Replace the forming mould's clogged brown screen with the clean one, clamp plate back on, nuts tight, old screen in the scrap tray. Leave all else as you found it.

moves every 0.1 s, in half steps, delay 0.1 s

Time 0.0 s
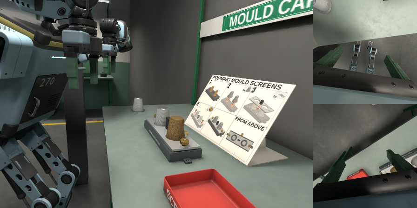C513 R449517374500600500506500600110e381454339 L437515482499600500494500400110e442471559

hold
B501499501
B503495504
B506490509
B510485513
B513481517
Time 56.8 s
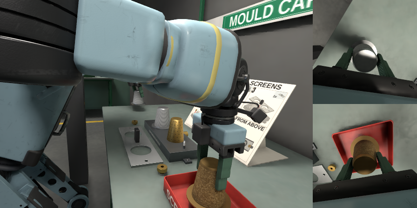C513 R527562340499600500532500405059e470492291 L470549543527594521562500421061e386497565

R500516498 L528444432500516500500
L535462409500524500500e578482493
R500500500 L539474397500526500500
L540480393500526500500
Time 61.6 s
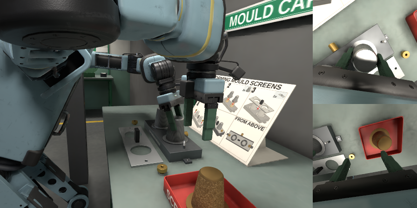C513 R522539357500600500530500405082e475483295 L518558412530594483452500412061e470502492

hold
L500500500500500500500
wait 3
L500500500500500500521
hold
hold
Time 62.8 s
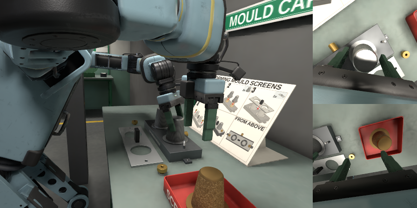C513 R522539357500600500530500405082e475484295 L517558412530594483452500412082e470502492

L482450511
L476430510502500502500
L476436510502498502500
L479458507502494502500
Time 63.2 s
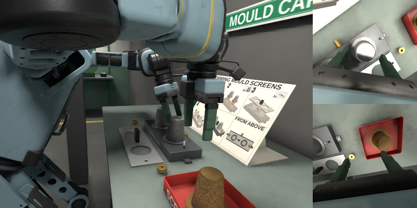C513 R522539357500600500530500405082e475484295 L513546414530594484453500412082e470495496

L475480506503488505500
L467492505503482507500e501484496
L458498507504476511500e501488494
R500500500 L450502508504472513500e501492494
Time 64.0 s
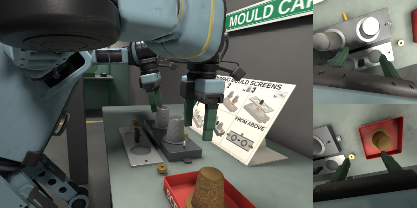C513 R522539357500600500530500405082e475484295 L494542418520598497485500401082e470492495

L446512507502468514500
L452516506500470514500
L461526506498470514500e499514504
L467536505498468514500
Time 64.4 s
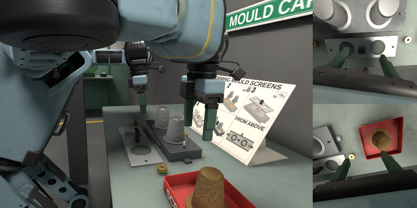C513 R522539357500600500530500405082e475484295 L483545419510599501509500400082e470495496

L475544502498470514500
L488546500498476512500
L498532500499486508500
L500514500499494504500
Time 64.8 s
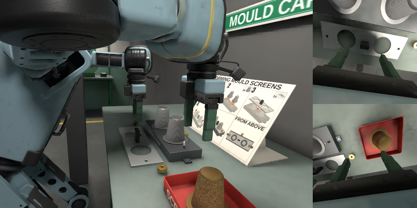C513 R522540357500600500530500405082e475484295 L479554420500600500529500404082e470501496

L500502500
hold
L500500500500500500462
L500514500
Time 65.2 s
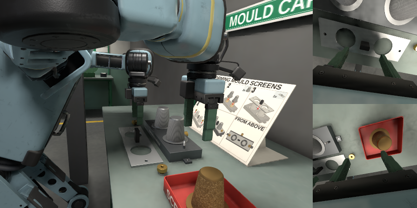C513 R522539357500600500530500405082e475484295 L478555420500600500530500405081e470501496

L500534500
L500552500
L502566500
L500564500
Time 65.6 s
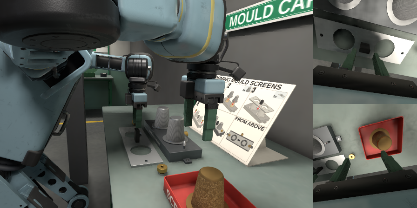C513 R522539357500600500530500405082e475484295 L479563420499600500530500405044e469508496

L500552500
L500534500
L500514500
hold
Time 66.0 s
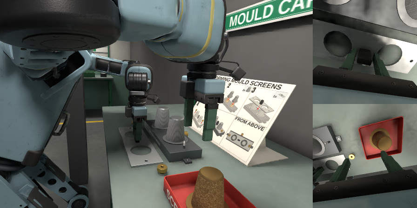C513 R522539357500600500530500405082e475484295 L478573420499600500530500405044e468512496

L500500500
L500500500500500498460
L500500500500500498460
L500500500500500500461
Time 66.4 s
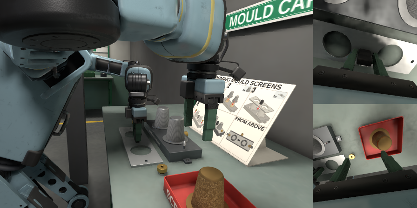C513 R522539357500600500530500405082e475484295 L478573420500600500530500405032e468512496

hold
hold
L500484500e502484500
L500460500
L500428498
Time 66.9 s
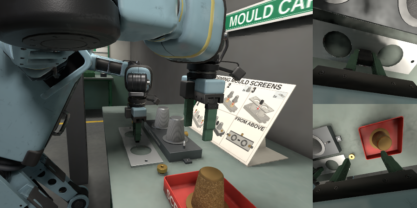C513 R522539357500600500530500405082e475483295 L478571420500600500530500405032e469509496

L500402498
L500390500
L502392500e504440501
L515406505e502446502
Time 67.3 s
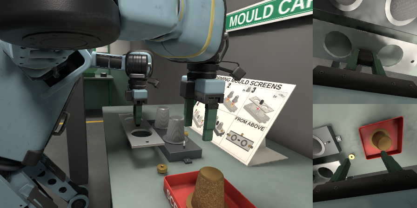C513 R522539357500600500530500405082e475484295 L479551420500600500530500405032e470498496

L538424512500498500500e499460504
L565448521e497472508
L588470531498496500500e497482508
L598486534498494500500e500492502
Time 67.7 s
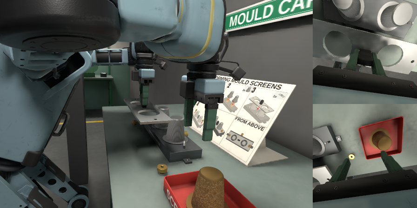C513 R522539357500600500530500405082e475483295 L492536424500600500531500405032e469492497

L598500534500494500500e501498496
L579516527e501506492
L554532517e501514494
L527554509e500528498
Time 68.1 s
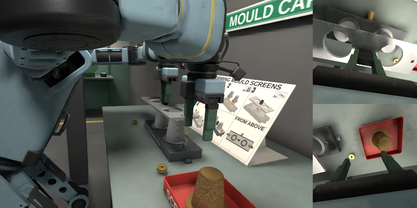C513 R522539357500600500530500405082e475484295 L509540430499600500534500406032e470493496

L510566504500502498500e502534498
L502564500e500534502
L498554500500502500500e500530500
L500532500500502500500e498518502
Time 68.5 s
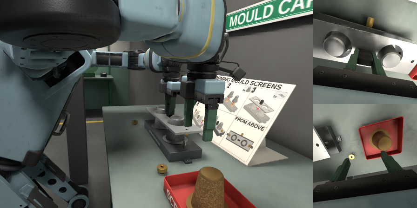C513 R522539357500600500530500405082e475484295 L510554430500600500532500405032e470501496

L498514500e500506500
hold
hold
hold
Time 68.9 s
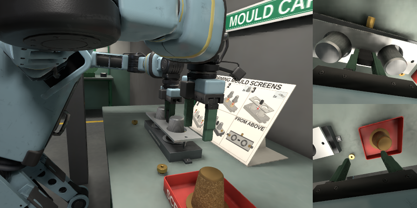C513 R522539357500600500530500405082e475484295 L510556430500600500532500405032e470502496

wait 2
L498498500500504500500
L498500502
L498502502500502500500
L500504500
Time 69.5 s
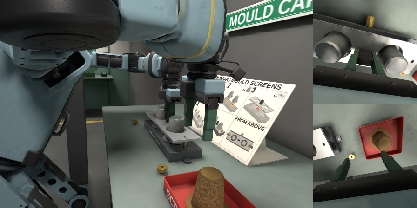C513 R522539357500600500530500405082e475484295 L510557431500600500530500405032e470502496

L500506500
L500506500
L500508500
L500508500
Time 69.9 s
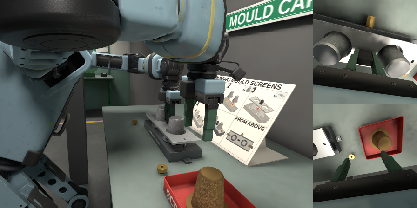C513 R522540357500600500530500405082e475484295 L510558431500600500530500405032e469503496

L498508500
L498506500
L500508500
L500508500
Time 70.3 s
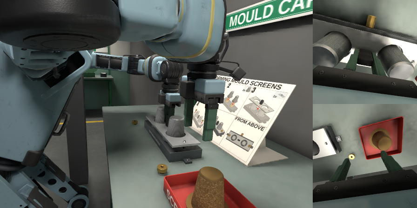C513 R522539357500600500530500405082e475484295 L510561431500600500530500405032e469505496

L500508500
L500506500
L500508500
L500508500
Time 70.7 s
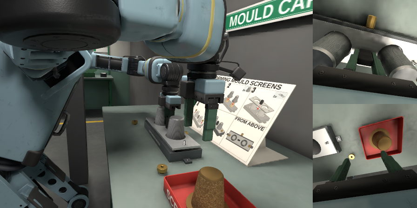C513 R522539357500600500530500405082e475484295 L510563431500600500530500405032e469506496

L500496500
hold
hold
hold
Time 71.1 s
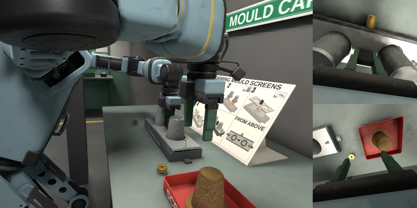C513 R522540357500600500530500405082e475484295 L510564431500600500530500405032e469506496

hold
hold
R500500500500500500462 L498500500500500500512
hold
hold
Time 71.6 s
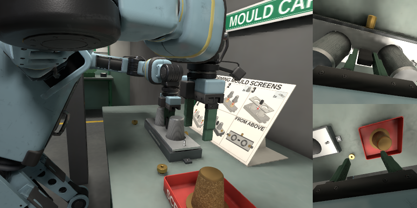C513 R522539357500600500530500405059e475484295 L510564431500600500530500405044e469506496

hold
hold
hold
hold
R495504503500496500500 L500482500
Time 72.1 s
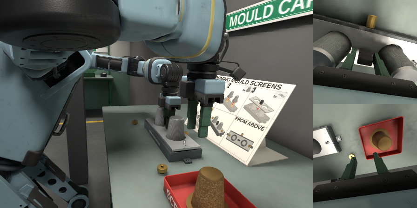C513 R522540357500600500530500405044e475484295 L510564431500600500530500405044e469506496

R488512508500492500500 L500458500
R481520515500488500500 L500432500
R474528520500482500500 L498416500
R472530524500480500500 L490422509500498500500
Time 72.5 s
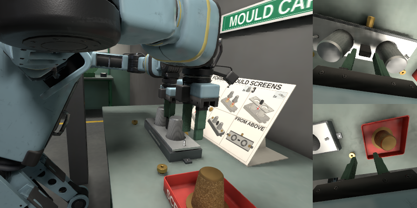C513 R518544360500600500539500408044e476484295 L510550431500600500530500405044e470500496

R469532525500480500500 L480444521500492500500e495466528
R467534527500478500500 L462468544500480500500
R469534527500476500500 L443486564500470500500
R469534527500478500500 L431496576500464500500
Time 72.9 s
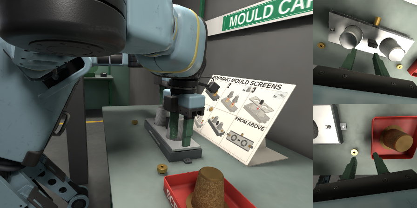C513 R511551365500600500554500416044e478485297 L502542439501600500543500410044e467495508

R469534527500478500500 L426502579500462502500
R469532525500478500500 L426502579500464502500e454504592
R472532524500480500500 L426502581500464502500e449500589
R476526520502484500500 L428504579500462500500
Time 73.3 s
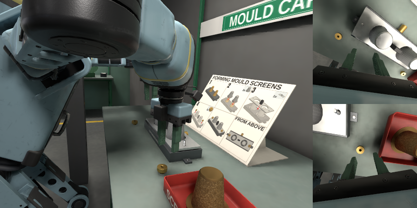C513 R505558371500600500567500425044e481484300 L486542457501600500566499425044e457496528

R484518513502490500500 L428506577500462502500
R491508507500494500500 L438514567500464502500
L448528556500464502500
R500502500 L467548537502466500500
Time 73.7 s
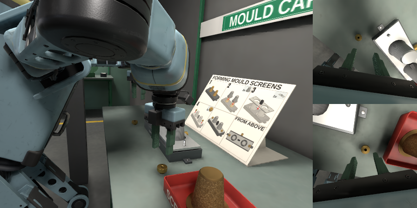C513 R502561373500600500571500429044e483485301 L471546472501600499586499448044e444499543

L482570521502468500500
L492572509500474502500
L498560502500480502500
L500538500500488500500e498512498
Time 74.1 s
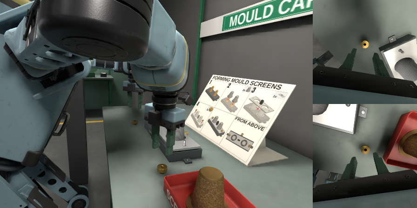C513 R502561373500600500571500429044e483485301 L470560474499600500593501465044e441507545

Le498500500
hold
hold
R500520500e504514501 L502520500
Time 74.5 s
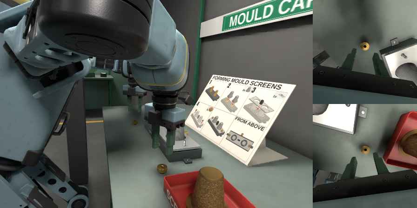C513 R502561373500600500571500429044e483484301 L470561474500600500594500465044e440507545

R502540500 L502540500
R502554500 L500556500500498500500
R502556500 L500558500
R500552500 L500552500
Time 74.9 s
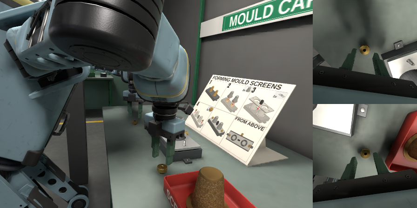C513 R502573373500600500571500429044e486488303 L470573474500600500594500466044e440514545

R500540500 L500540500
R500524500 L500522500
L500508500
L500500500
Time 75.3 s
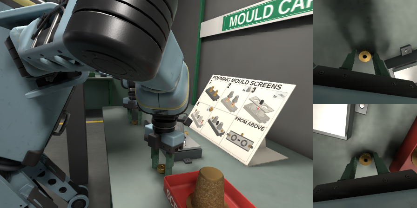C513 R502577373500600500570500429044e487489304 L470577474500600500594500466044e439517544

hold
R500500500500500500460 L500500500500500500460
R500500500500500500460 L500500500500500500460
R500500500500500500460 L500500500500500500462
hold
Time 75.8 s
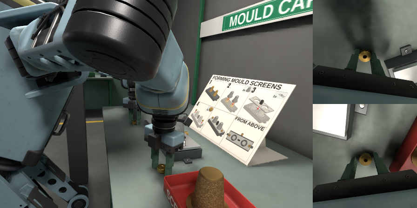C513 R502577373500600500570500429040e487489304 L470577474500600500594500466029e439517544

hold
R500500500500500500468
R500496500 L500496500
R500480498 L500480500
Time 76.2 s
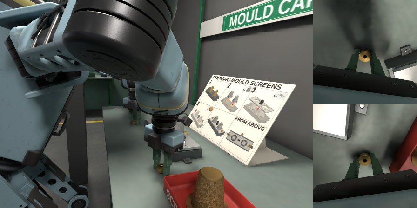C513 R502577373500600500571500429029e487489304 L470577474500600500594500466029e439517544

R500460500 L500460500
R500436502 L502436498e510460504
R503420505 L507420497
R513424516e499476504 L521424493500498500500
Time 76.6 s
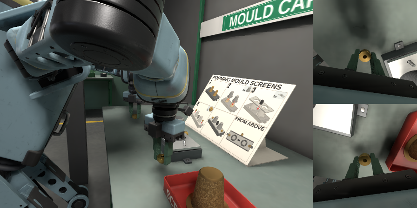C513 R503564373500600500570500429029e484485302 L471564474500600500594500466029e441509545

R525440533 L538440490500492500500
R542460552 L563460484500486500500
R556474564 L583474479500482500500
R560484569500502500500 L587482478500480500500
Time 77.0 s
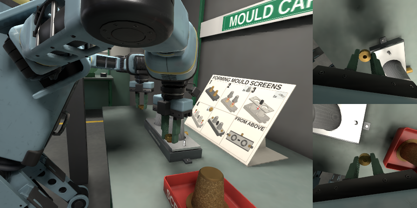C513 R511555383500600500570500429029e491478312 L483555470500600500597500475029e448504539

R556488568 L585488478500480500500
R542492554e532492554 L566492483500486498500
R529494535502500498500e519500534 L544494489500490498500
R515496517e508502513 L521496493
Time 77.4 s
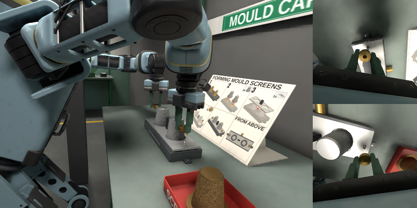C513 R521553395500600500570500428029e499476324 L498553467499600500599501486029e455503530

hold
hold
hold
R502516498 L500518500
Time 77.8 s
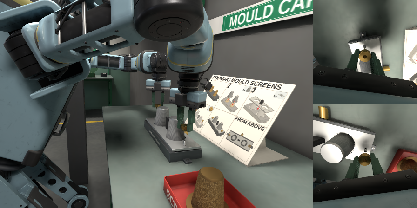C513 R522553395500600501570500428029e499476324 L499553466500600500599500487029e455503530

R504534499 L500536500
R504540501 L500540500e498514502
R502534500 L500534500
R500526500 L500526500
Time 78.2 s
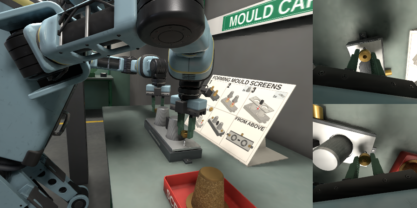C513 R522561395500600500570500428029e500479326 L499561466500600500599500487029e455506530

R498520500 L500520500
L500510500
hold
hold
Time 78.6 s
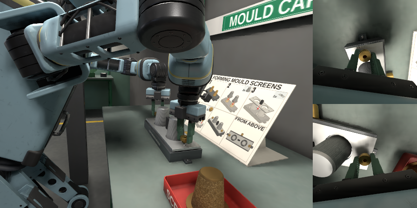C513 R522563395500600500570500428029e501480326 L499563466500600500599500487029e455508530

R500506500 L500506500
R502510500 L500512500
R502512500 L500512500
R500510500500508500500 L500508500500508500500
R500506500500546500500 L500506500500546500500
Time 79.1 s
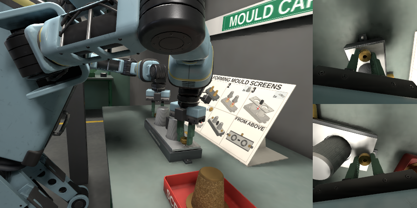C513 R522565395500600500568500427029e501481326 L499565466500600500599500485029e455509530

R502502502500588500500e502502502 L500504500500588500500
R502504502500608500500 L500504500500608500500e499488504
R502504500500612500500 L500504500500612500500
R502504500500614500500 L500504500500614500500
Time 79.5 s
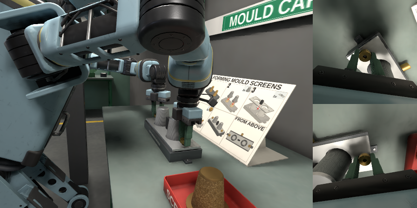C513 R522565395500600500513500401029e501480327 L499565466500600500571500430029e455507530

R502504500500614500500e502502502 L500504500502612500500
R502504500502612500500 L502504500502610502500
R502504500502612500500 L502504500502612502500e502488498
R502504500502612502500 L502504500502612500500
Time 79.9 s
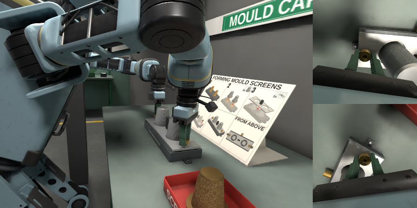C513 R522565395501600500427500431029e501480328 L498565466500600500485500401029e455506530

R502504500502612502500 L500504500502612500500
R500504500500612500500e500498502 L502504500502610500500e502492498
R500504500500612500500 L502504500502610500500
R500504500502612500500 L502504500502610500500
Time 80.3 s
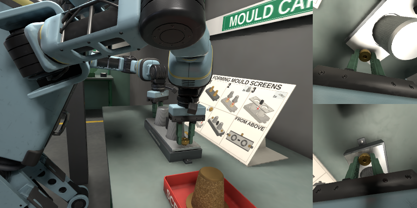C513 R522565395500600500400500498029e501478328 L498565466500600499423499437029e455504530

R500504500502614500500 L502504500502612500500e502492498
R500504500502614502500 L502504500502612500500
R500504500502612502500e500500500 L502504500502612500500
R500504500500614502500 L502504500500614500500
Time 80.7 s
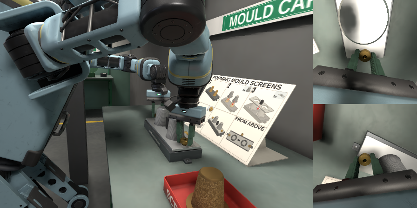C513 R522565395501600500431501573029e501477329 L498565466500600500401500515029e456503530

R498504500502614502500 L502504500500612500500e500492500
R498504500502614500500 L502504500500612500500
R498504500502612502500e500496502 L502504500500612500500
R498504502502612502500 L502504500502612500500
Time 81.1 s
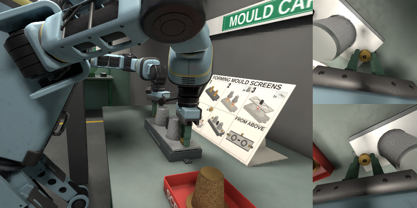C513 R522565395501600499509501600029e501475330 L498565466500600500445500584029e456502530

R498504502502614500500e500498502 L502504500502612500500e503492496
R500504502502612500500 L502504500500612500500
R500504502502604500500 L502504500500604500500
R500504502502566500500 L502504500500564500500
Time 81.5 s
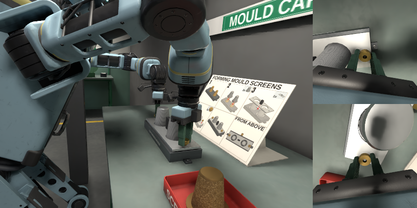C513 R522565395500600499584500554029e501473331 L498565466500600500534500594029e456501530

L502504500500524500500
hold
hold
R502500500500500500500 L502500500500500500500
